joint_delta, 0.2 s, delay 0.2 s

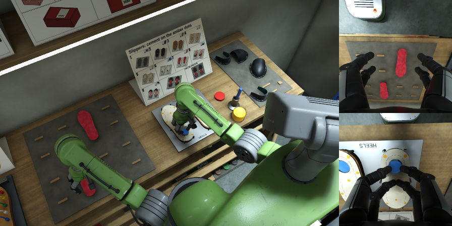R joints -18 -5 66 43 48 -132 -24, 514 -55 61, 0 0 -100, 0 100 0, 16, tips 19 -15 146, 18 17 146, -18 7 146, -18 -5 146. L joints 29 -17 95 39 108 162 -11, 441 394 182, 0 -1 -100, 0 100 -1, 95, tips 19 56 147, 18 -55 147, -18 -56 146, -18 56 147. Torso joints 740. Base. Camera -23 330 1192, 47 -27 -84, -51 -86 0

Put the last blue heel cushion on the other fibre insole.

R500501484504488518488485t500503499i500496498m500495498r500505498 L500500500500500500500501t500500500i500499500m500499500r500500500 B500500500
